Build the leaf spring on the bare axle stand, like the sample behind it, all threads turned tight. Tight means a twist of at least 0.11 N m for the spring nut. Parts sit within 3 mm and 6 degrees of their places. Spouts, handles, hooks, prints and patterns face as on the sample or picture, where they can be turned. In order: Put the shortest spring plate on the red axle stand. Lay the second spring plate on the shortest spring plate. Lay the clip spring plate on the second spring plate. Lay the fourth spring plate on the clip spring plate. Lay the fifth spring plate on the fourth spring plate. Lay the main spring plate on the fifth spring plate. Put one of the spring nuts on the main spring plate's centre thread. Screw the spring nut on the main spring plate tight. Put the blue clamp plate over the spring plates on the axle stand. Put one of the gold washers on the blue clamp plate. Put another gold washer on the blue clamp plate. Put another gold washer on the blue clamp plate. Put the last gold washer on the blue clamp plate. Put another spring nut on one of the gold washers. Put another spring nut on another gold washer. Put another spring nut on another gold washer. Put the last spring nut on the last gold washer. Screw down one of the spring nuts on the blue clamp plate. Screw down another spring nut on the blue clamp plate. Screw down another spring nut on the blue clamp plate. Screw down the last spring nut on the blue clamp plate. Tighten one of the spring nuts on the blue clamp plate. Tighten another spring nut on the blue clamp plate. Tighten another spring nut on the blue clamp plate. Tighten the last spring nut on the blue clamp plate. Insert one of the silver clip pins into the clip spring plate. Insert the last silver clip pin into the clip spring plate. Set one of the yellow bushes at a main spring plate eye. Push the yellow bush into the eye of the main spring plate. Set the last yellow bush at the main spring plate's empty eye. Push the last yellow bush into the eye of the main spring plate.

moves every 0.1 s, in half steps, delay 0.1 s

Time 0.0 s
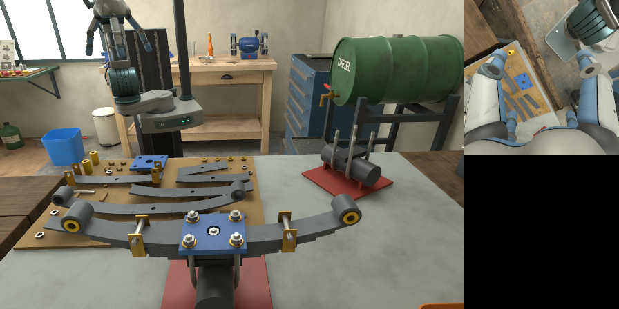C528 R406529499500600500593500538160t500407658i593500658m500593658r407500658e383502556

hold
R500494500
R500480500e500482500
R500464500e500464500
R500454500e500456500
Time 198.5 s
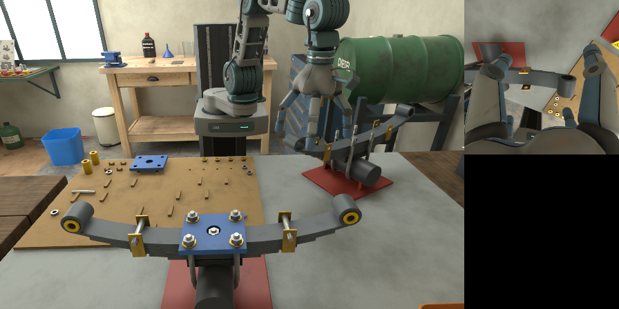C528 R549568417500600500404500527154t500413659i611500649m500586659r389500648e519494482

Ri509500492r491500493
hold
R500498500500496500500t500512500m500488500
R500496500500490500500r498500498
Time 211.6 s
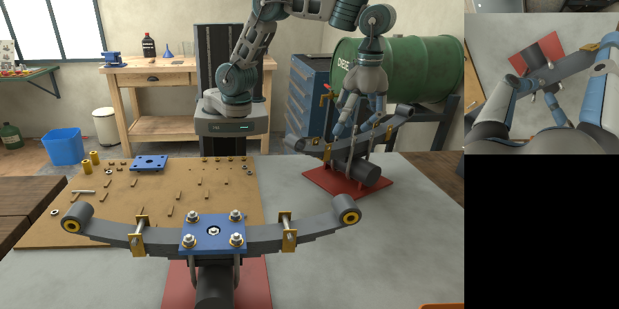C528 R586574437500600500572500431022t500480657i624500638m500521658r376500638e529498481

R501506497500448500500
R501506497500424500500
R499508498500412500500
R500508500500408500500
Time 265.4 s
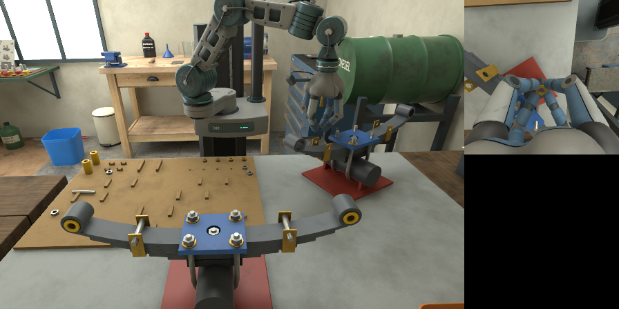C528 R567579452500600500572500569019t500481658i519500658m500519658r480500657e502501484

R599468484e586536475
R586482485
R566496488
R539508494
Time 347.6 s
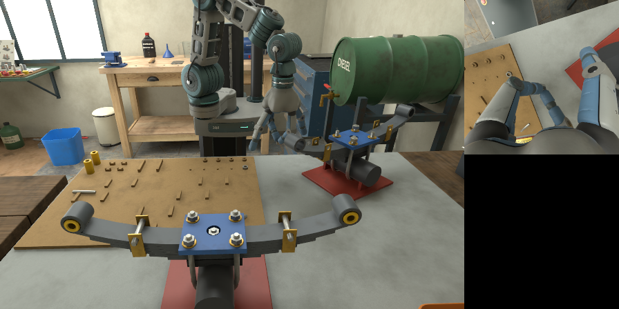C528 R537587448500600500548500412000t500491653i599500655m500509654r402500655e487491490

R592440481502560499500
R593442474500560500500
R595448470500560500500
R592460469500558500500
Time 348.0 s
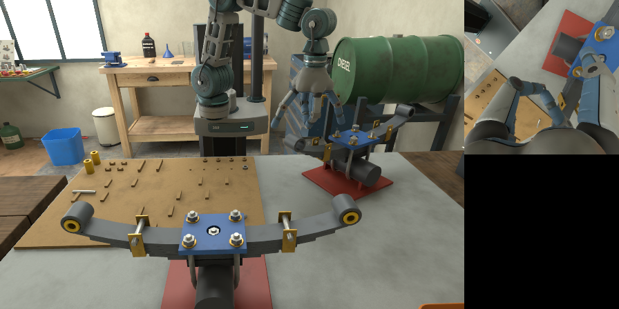C528 R557574445500600500504500400000t500491653i599500655m500509654r402500655e500492486

R575490473500548500500
R555520479500534500500
R527528487499518498500
R508522495
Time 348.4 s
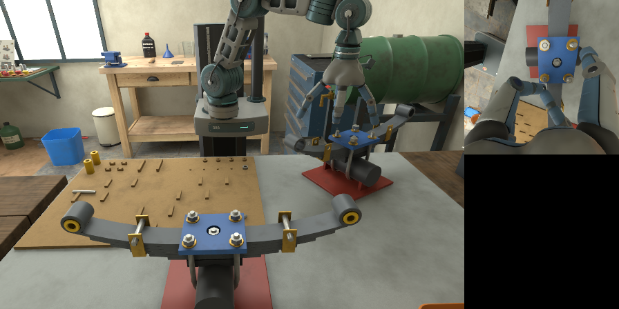C528 R573571439500600501469501405000t500491653i599500655m500509654r402500655e515496481

hold
R500504500
hold
hold
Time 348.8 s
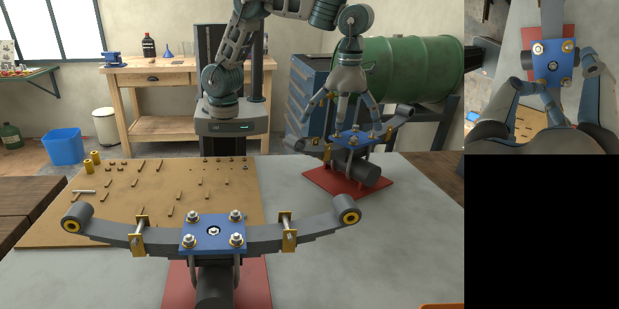C528 R574574439500600500466501406000t500491653i599500655m500509654r402500655e516496480

hold
R497508499e495506496
R496516500e495506496
R498518501e498504497
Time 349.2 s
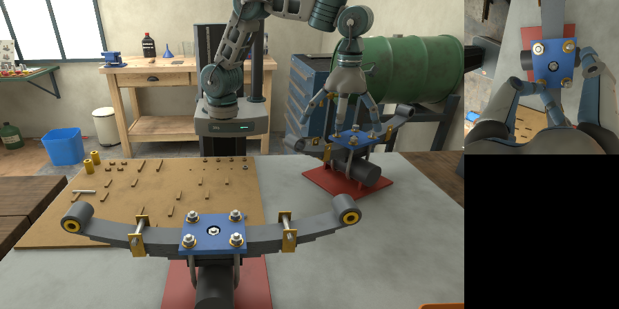C528 R574575439500600500467500406000t500491653i599500655m500509654r402500655e516497480

R500516500
R500512500
hold
hold
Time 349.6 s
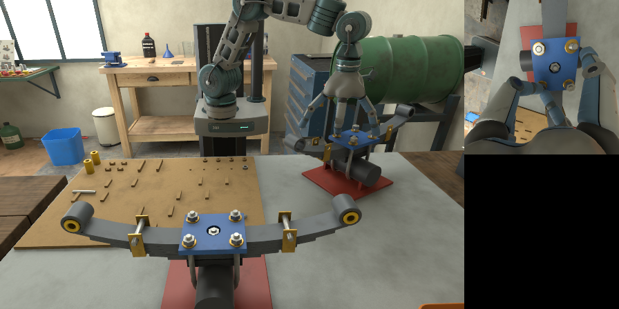C528 R574577439501600500467500406000t500490653i599500655m500509654r402500655e515497479

R500502500500516500500
R500502500500534500500
R499502498500554500500
R499502498500570500500
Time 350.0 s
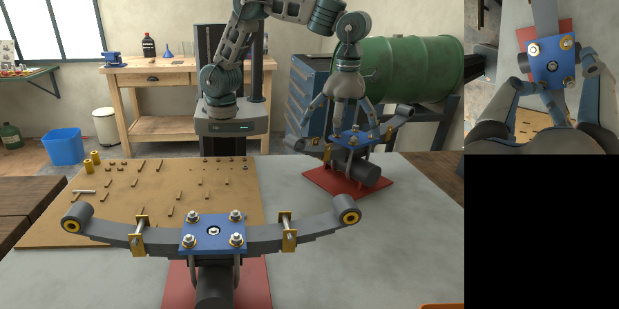C528 R574577439500600500451500413000t500490653i599500655m500509654r402500655e515497480

R499502498500586500500
R499502498500598500500
R499502498500604500500
R501502497502604499500
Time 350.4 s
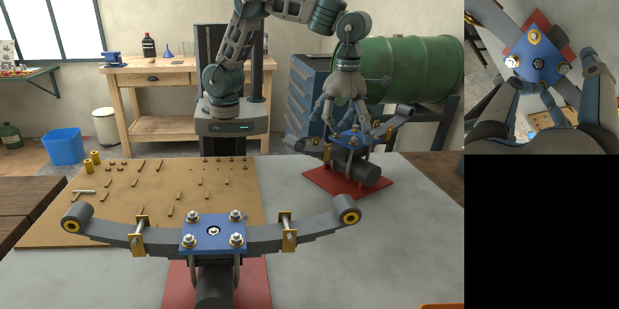C528 R574577439500600500405500469000t500490653i599500655m500509654r402500655e517496481

R499502498502604499500
R499502498500598500500
R499502498500562500500
R498502497500524500500
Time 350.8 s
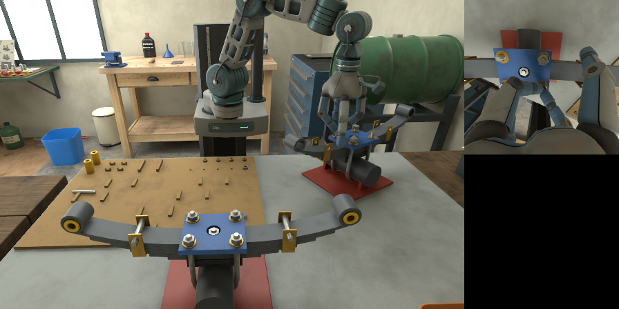C528 R574577439501600500404500529000t500490653i599500655m500509653r402500655e518495482

hold
hold
Ri499500501r501500500
Rt500516489i506500497m500473479r494500497
Rt500500499i515500491m500495496r483500490
